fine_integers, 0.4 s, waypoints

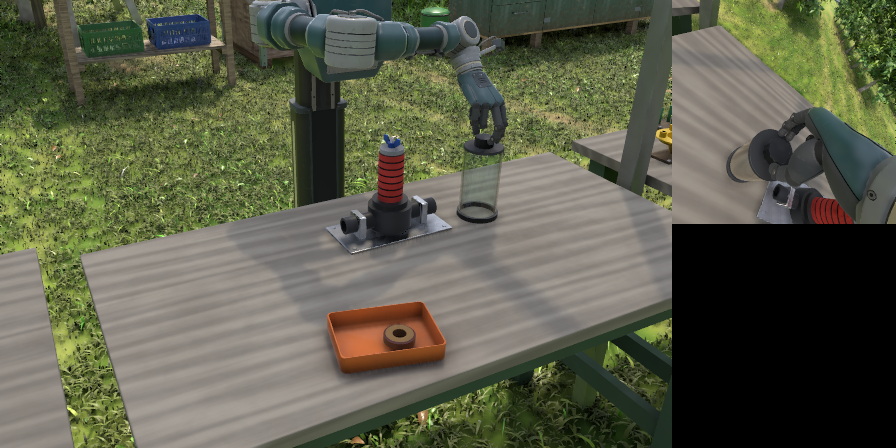R 399 218 203, 0 0 -100, 99 10 0, 45, tips 15 17 124, 24 78 125, 6 78 125, -10 40 66, -21 39 60. Base. Camera 1605 -613 738, -82 32 -47, 37 93 -1
39853,21790,20255,21050,23309,-3,4547,1533,1736,12419,2365,7763,12508,640,7803,12524,-983,4024,6615,-2095,3873,5965,0,0,0

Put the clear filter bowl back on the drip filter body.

39772,21799,19324,21044,23237,-7,4730,1530,1552,12418,2366,7862,12604,643,7785,12524,-992,4037,6630,-2124,3963,5879,-56,-46,0
